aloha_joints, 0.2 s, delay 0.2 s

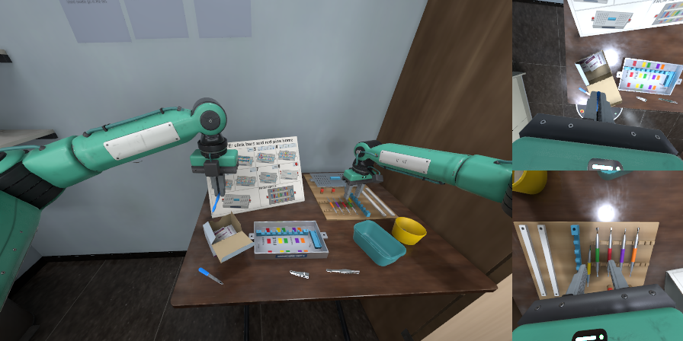R joints 106 47 -118 68 -73 79 7, 708 -437 835, 0 1 -100, -18 98 1, 42. L joints 102 29 -79 101 104 -103 -109, 537 82 1001, 0 -1 -100, -8 -100 1, 5. Torso joints 480. Base. Camera 146 -5 1296, 86 -3 -50, -4 -100 0
[1.781, 0.505, -1.385, 1.771, 1.807, -1.802, -1.911, 0.04, 1.847, 0.814, -2.056, 1.191, -1.281, 1.378, 0.127, 0.38, 0.480, 0.000, 0.000, 0.000]

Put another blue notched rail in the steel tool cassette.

[1.781, 0.505, -1.385, 1.771, 1.808, -1.802, -1.911, 0.00, 1.813, 0.787, -2.051, 1.020, -1.264, 1.399, 0.177, 0.38, 0.480, 0.000, 0.000, 0.000]
